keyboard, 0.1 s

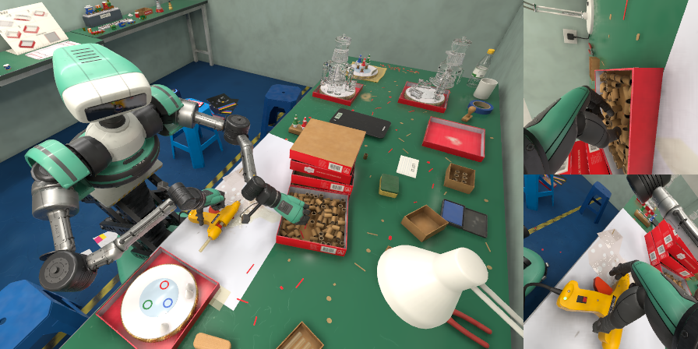R -194 759 601, 1 100 1, 49 -1 87, 92, tips 15 -6 124, 24 101 125, 6 101 125, -10 40 66, -21 39 59. L 123 766 582, 50 73 47, -68 0 73, 12, tips 15 -27 124, 15 -66 125, 6 -44 74, -10 -40 66, -22 -39 60. Base. Camera 809, -1 70 72, 100 2 0

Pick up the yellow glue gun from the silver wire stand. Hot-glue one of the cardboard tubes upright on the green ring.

R> f2 x1 L> d1 f2 x1
